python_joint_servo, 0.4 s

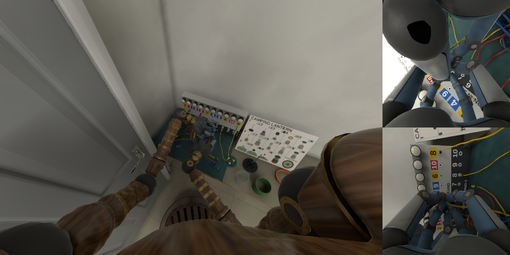R joints -3 -19 -25 110 -84 -72 -53, 539 -238 174, 69 -69 -21, 39 60 -70, 0, tips 0 -13 178, 12 0 174, 1 7 176, -7 1 174. L joints -13 21 -19 88 51 -86 -36, 575 -246 184, -14 -73 -66, -32 67 -67, 22, tips 0 21 179, 18 -2 177, 0 -20 179, -21 0 178. Torso joints 511. Base. Head -10 54. Camera 106 -14 946, 57 -11 -81, -18 -98 0
right.servo_j([-0.048, -0.328, -0.432, 1.925, -1.467, -1.253, -0.920])
right.gripper.move(0.000)
right.move_thumb(0.000, -0.013, 0.178)
right.move_index(0.012, 0.000, 0.174)
right.move_middle(0.001, 0.007, 0.176)
right.move_ring(-0.007, 0.001, 0.174)
left.servo_j([-0.233, 0.374, -0.337, 1.528, 0.891, -1.498, -0.622])
left.gripper.move(0.022)
left.move_thumb(0.000, 0.021, 0.179)
left.move_index(0.018, -0.002, 0.177)
left.move_middle(0.000, -0.020, 0.179)
left.move_ring(-0.021, 0.000, 0.178)
torso.move(0.511)
base.move(0.000, 0.000, 0.000)
head.move(-0.183, 0.948)

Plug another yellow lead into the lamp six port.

right.servo_j([-0.048, -0.328, -0.431, 1.926, -1.467, -1.251, -0.921])
right.move_thumb(0.000, 0.008, 0.164)
right.move_index(-0.008, 0.000, 0.160)
right.move_middle(0.000, -0.020, 0.156)
right.move_ring(0.014, 0.000, 0.158)
left.servo_j([-0.220, 0.368, -0.334, 1.556, 0.889, -1.519, -0.621])
left.gripper.move(0.023)
left.move_index(0.026, 0.002, 0.181)
left.move_middle(0.000, -0.021, 0.179)
left.move_ring(-0.020, 0.000, 0.179)
head.move(-0.182, 0.947)
